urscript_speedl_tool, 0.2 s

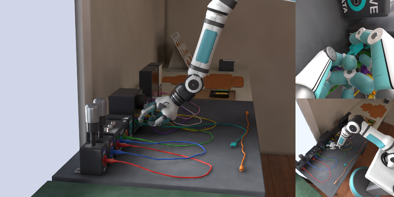R -5 487 1728, -71 70 11, -8 -24 97, 32, tips 0 14 124, 29 -13 145, 21 32 145, 16 -11 102, 22 8 79. Base. Camera 519, 0 21 98, 100 0 0

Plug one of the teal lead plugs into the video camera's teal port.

speedl(in_tool([-0.002, -0.001, -0.001, 0.02, -0.01, 0.00]), a=5)
rq_move(180)
set_thumb([0.000, 0.000, 0.000])
set_index([0.000, 0.000, 0.000])
set_middle([-0.012, -0.021, 0.004])
set_ring([0.000, 0.000, 0.000])
set_little([0.000, 0.000, 0.000])
set_base([0.000, 0.000, 0.00])
